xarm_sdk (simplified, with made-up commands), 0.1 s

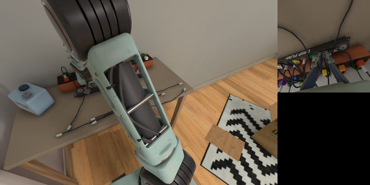R 622 107 841, 54 -4 -84, 7 100 0, 11. Base. Camera -9 99 1347, 63 -30 -71, -43 -90 0
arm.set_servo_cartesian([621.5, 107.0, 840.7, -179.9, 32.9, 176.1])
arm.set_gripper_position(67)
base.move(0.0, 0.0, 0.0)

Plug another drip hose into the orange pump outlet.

arm.set_servo_cartesian([621.2, 105.0, 831.2, -180.5, 32.4, 181.7])
arm.set_gripper_position(0)
base.move(0.1, 0.0, 0.0)
